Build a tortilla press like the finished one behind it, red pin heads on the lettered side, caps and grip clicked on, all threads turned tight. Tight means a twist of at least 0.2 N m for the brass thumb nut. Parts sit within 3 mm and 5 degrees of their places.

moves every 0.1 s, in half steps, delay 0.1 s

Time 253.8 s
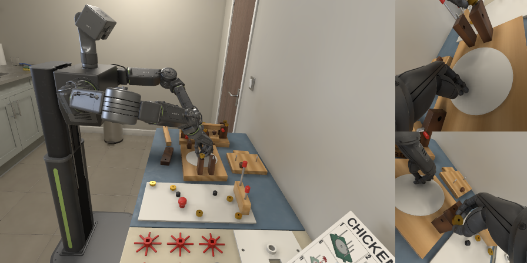C524 R517622460501600500593500537022t511520604i520554605m506554605r491536547l482535543e453553394 L520644501501600500422500562000t511448592i517469601m505469596r490460601l476425592e463565570

R506498505505502491500t501496500i500506500m500506500r500500501l500500501 Li506486505
R506498505504502488500t502490499i500511500m500512500r500500503l500498502 Li507486505
R508496506504504488500t503484499i500515500m500515500r500499503l501497503 Lt495520511
R508496506504504488500t502482499i500517500m500517500r500498505l500499503 Li507487505
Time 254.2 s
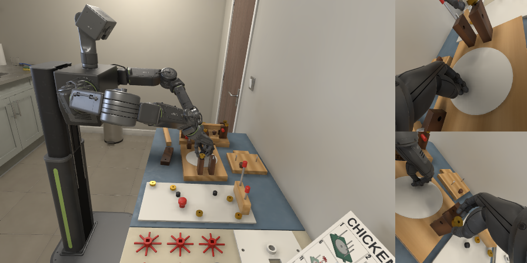C524 R517622460505600502593495535034t511514604i520561605m506561605r491536548l481535544e452554394 L520645501501600500422501562000t511449594i517469600m504464599r490460601l476425592e463565570

R509496505506504487500t501490500i500513500l500500503 Lt496516508
R507498504504504485500i500507500r500501503l500500502 Li507487505
R507498504505504484500r500500502
R506498505506504487500r500500502l501500501 Lm495494503
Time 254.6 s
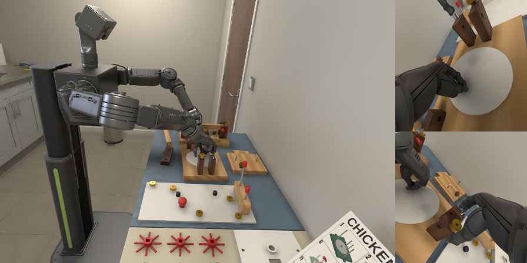C524 R519621461513599504593487533066t513499604i520578605m506578605r491534553l481533548e451556392 L520645501501600501422501562000t511452597i517468599m503461600r490461600l476425592e463565570

R506498505505504491500t499500500l501500501 Lt498499499i504496502m496498501
R505498504502502494500l500500501 L498524506t502483487i502506497m499503499l501502500
Rl500500501 Lt505474476i501511494m499508497
Rl500500501 Lt506477480i501513493
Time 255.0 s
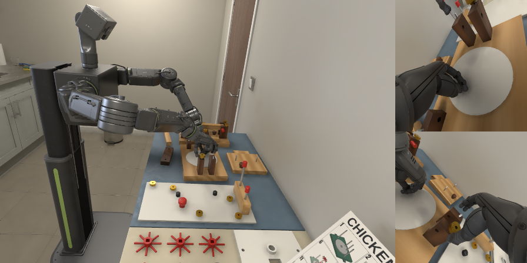C524 R520620461519598506593480531066t513499604i520579605m506578605r491534555l482533549e451558391 L520645501501600501422501562000t511448595i517467598m503461599r490461599l477426592e463565570

L495524506t507480482i501512493m499507498
Lt505480483i500511493m499507498l500498500
Lm499504500
L495524506t505481484i500511493
